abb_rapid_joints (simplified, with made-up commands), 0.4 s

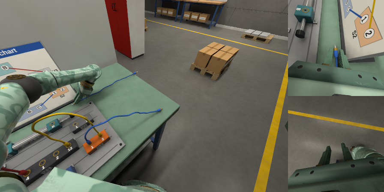R joints 118 78 -108 133 141 -144 -150, 328 -409 178, -7 -41 -91, -98 18 0, 34. L joints 80 45 -96 61 122 -143 27, 451 500 25, -51 52 -69, 72 69 -1, 20. Torso joints 345. Base. Head 12 47. Camera 141 17 500, 66 14 -74, 21 -98 0
T_ROB_R: MoveAbsJ [118.3,77.8,-108.5,133.0,141.2,-144.4,-150.1], v10, fine, tool0;
T_ROB_R: g_MoveTo 33.6;
T_ROB_L: MoveAbsJ [80.0,45.1,-96.0,61.3,122.1,-142.8,27.0], v10, fine, tool0;
T_ROB_L: g_MoveTo 19.8;
Set_torso [344.7];
Set_base [0.0,0.0,0.0];
Set_head [12.0,47.3];

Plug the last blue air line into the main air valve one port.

T_ROB_L: MoveAbsJ [78.8,44.5,-95.4,60.3,120.5,-141.4,25.8], v30, fine, tool0;
Set_head [11.9,47.3];
